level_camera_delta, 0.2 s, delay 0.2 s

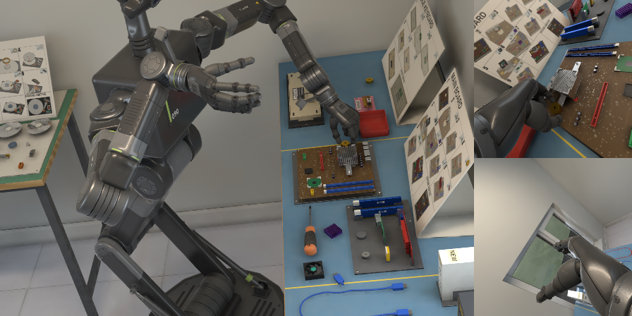R -97 783 1346, 100 -1 6, 6 5 -100, 96, tips 15 -12 123, 21 106 124, 4 106 125, -13 107 122, -28 104 102. L 114 1390 1908, -1 100 -1, -77 0 64, 17, tips 15 -24 124, 15 -70 126, 6 -43 74, -10 -39 65, -22 -39 59. Base. Camera 1435, -10 59 80, 99 16 0

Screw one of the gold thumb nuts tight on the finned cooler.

R500500500500500500500 L501500499500414501499t501500500i500500500m500499501r500500501l500500501 B500500500
